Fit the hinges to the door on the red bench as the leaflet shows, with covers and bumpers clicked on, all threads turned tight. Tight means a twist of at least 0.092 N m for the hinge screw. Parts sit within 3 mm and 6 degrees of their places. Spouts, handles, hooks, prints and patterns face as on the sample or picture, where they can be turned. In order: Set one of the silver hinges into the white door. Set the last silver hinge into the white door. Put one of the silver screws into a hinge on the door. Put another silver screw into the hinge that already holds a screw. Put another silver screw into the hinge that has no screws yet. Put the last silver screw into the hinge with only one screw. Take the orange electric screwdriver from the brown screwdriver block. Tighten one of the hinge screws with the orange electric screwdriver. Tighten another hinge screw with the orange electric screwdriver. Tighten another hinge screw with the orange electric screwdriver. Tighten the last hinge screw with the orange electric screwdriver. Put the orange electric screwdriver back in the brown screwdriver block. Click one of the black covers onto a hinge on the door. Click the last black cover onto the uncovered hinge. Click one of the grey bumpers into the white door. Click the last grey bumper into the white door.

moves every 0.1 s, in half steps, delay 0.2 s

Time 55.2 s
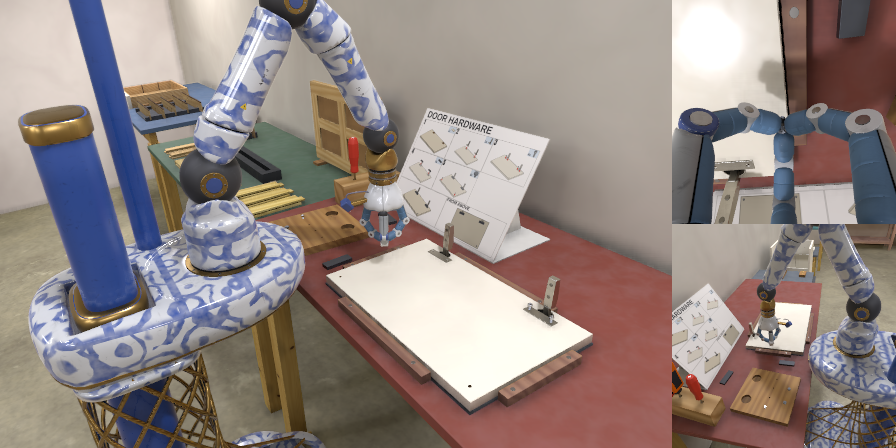C526 R522639509501600501509499600005t500488632i508505632m490506632e481509489

R584494443
R582494463500504500500
R571498500
R559500532500504497500
R540504542
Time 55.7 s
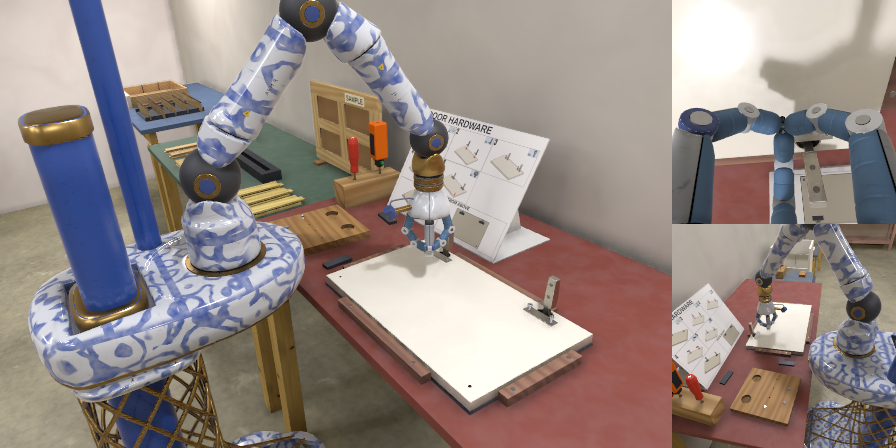C526 R546637492500600500513500599005t500488632i508505632m490506632e492516480

R527508533498504499500i497498498m501499500
R514506517
hold
R497500500501500498500
hold
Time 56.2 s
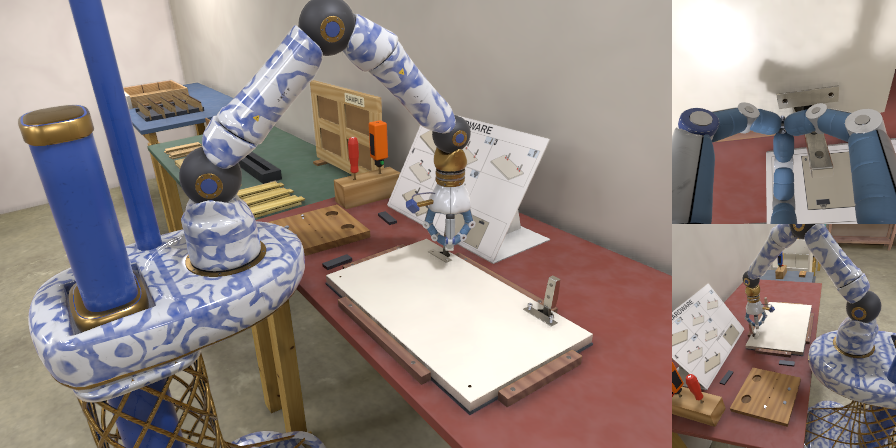C526 R554638500501600499515501599005t500488632i508505632m490506633e496520485

R500498500
R500500500
R497510500
R496522499
R497524500i498499498m503499498
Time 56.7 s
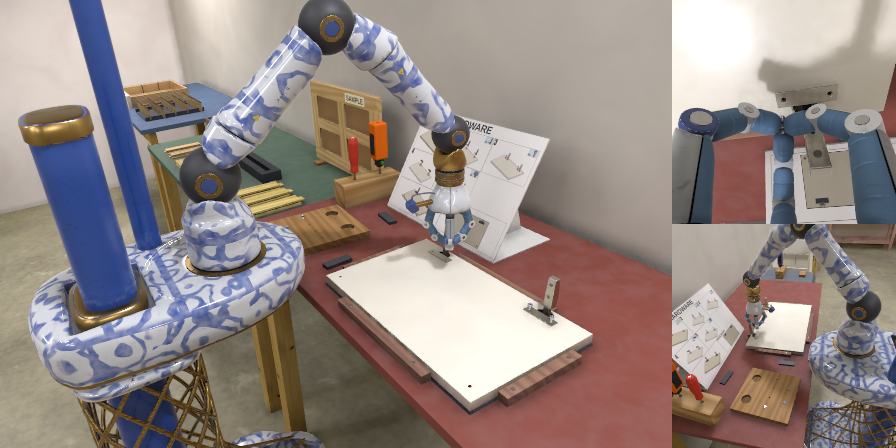C526 R554638500501600500515500599005t500488632i508505632m490506633e496520484

R499522502
R498518499
R498514499
R500510500
R500508500
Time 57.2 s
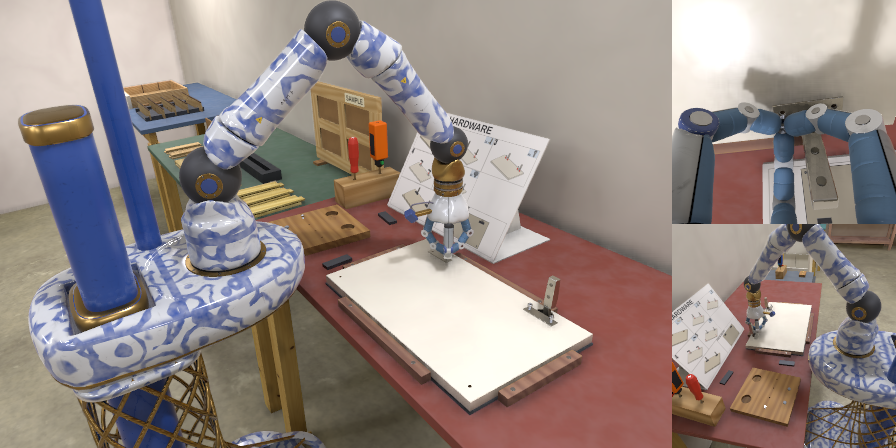C526 R553644500501600500515500599005t500488632i508505632m490506632e498523485

R500504500
hold
hold
R500494500
R500488500
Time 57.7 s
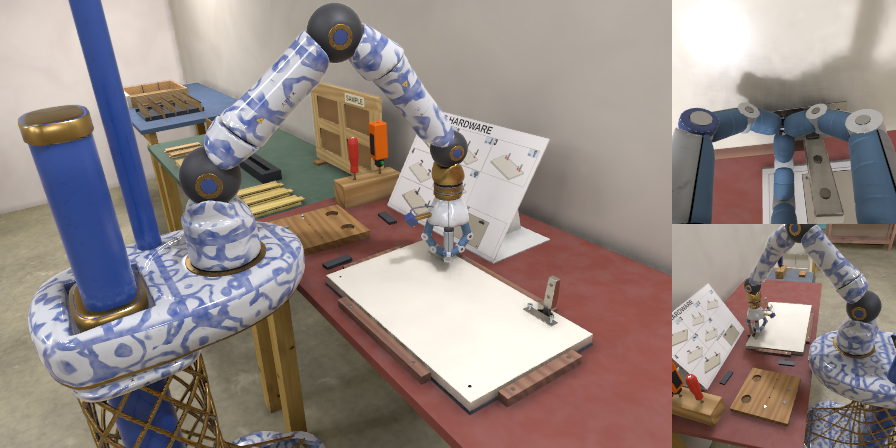C526 R553646500501600500515500599005t500489632i508505632m490506632e499523485

R500480500
R500474500
R502472501
R504474501
R504484501i499499500m502498499
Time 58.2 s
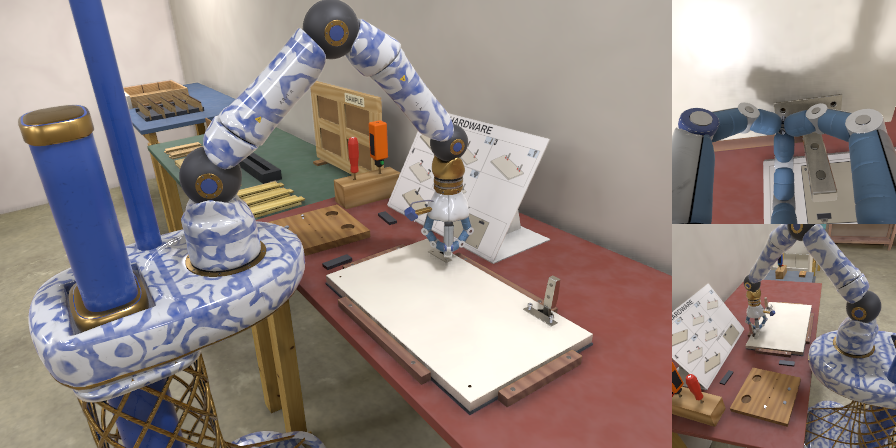C526 R553642500501600500515500599005t500489632i508505632m490506632e497521485

hold
hold
hold
R497510500500498500500
R494522498
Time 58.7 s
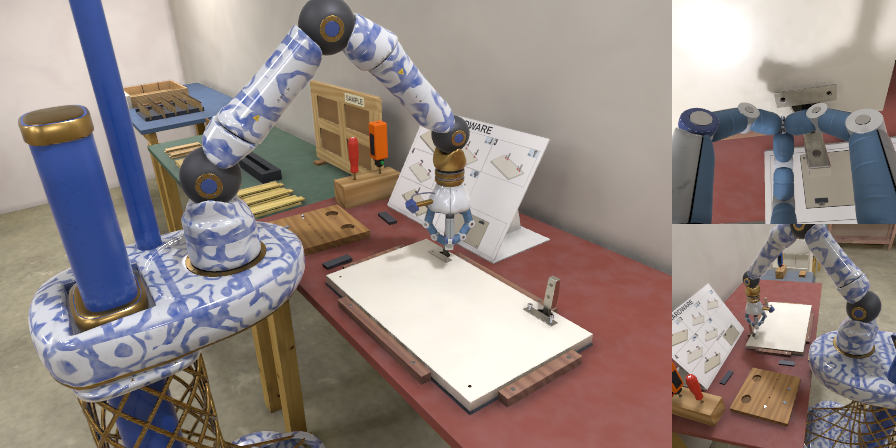C526 R554638500501600500515500599005t500489632i509505633m490505632e496520484

R497526497
R498522499i498498498
R500518500
R500514500
R500510500
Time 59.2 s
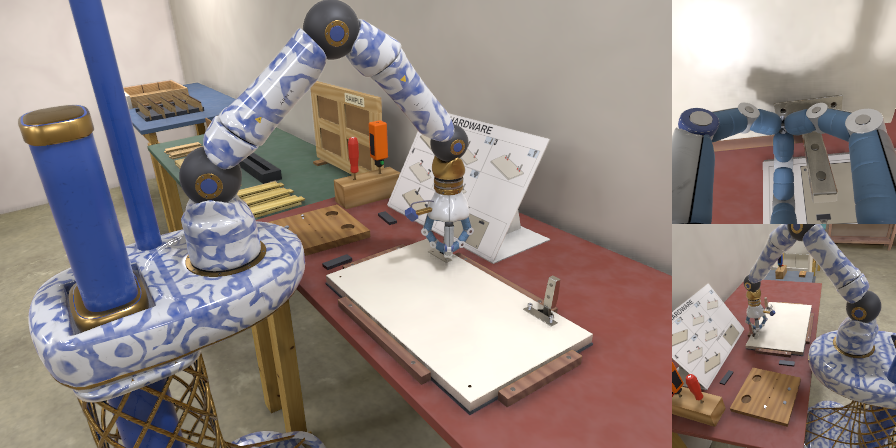C526 R553643500501600500514500599005t500489632i509505633m490505632e498522485

hold
R498502499499500502500
hold
hold
hold
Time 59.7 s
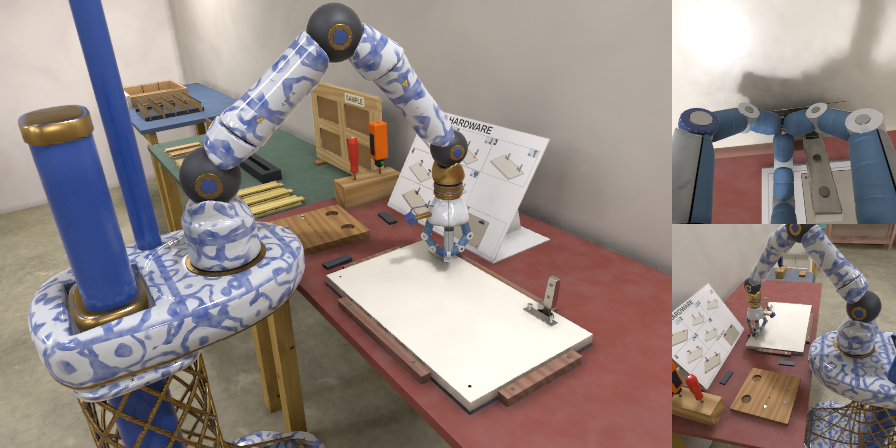C526 R553646500500600499514500599005t500489632i508504632m490505632e499524485

R502494501
R502486501
R500478500
R500474500
R502474501
